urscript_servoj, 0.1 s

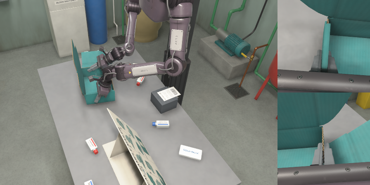R joints 0 18 -66 74 58 -21 37, 442 -123 60, 87 -13 -47, -15 -99 -1, 2. L joints 6 25 -44 84 -7 -50 46, 466 121 35, 43 -5 -90, -15 -99 -2, 9. Torso joints 933. Base. Camera 651 1155 1118, -28 -65 -70, -93 37 3
servoj([-0.0086, 0.3216, -1.1475, 1.2949, 1.0102, -0.3671, 0.6435]) # right
rq_move(250) # right
servoj([0.0973, 0.4334, -0.7747, 1.4656, -0.1136, -0.8745, 0.8097]) # left
rq_move(234) # left
set_torso([0.933])
set_base([0.000, 0.000, 0.0000])

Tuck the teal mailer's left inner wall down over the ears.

servoj([-0.0062, 0.3095, -1.1503, 1.2729, 1.0226, -0.3541, 0.6414]) # right
rq_move(255) # right
servoj([0.0831, 0.4373, -0.7307, 1.4948, -0.1762, -0.8821, 0.8249]) # left
rq_move(242) # left
set_base([0.000, 0.000, 0.0005])
